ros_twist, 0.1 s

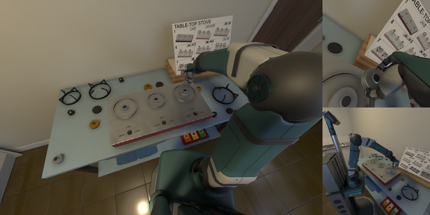R 570 92 149, 1 0 -100, 99 16 1, 33, tips 15 14 124, 15 80 126, 6 45 63. Base. Camera 9 183 658, 54 8 -84, 14 -99 0

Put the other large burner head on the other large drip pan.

twist: {linear: {x: -0.132, y: 0.199, z: 0.000}, angular: {x: 0.00, y: -0.01, z: 0.53}}
gripper: {position: 0.018}
thumb: {thumb_x: 0.000, thumb_y: 0.000, thumb_z: 0.000}
index: {index_x: 0.000, index_y: 0.000, index_z: 0.000}
middle: {middle_x: 0.000, middle_y: 0.000, middle_z: 0.000}
cmd_vel: {linear: {x: 0.000, y: 0.000}, angular: {z: 0.00}}
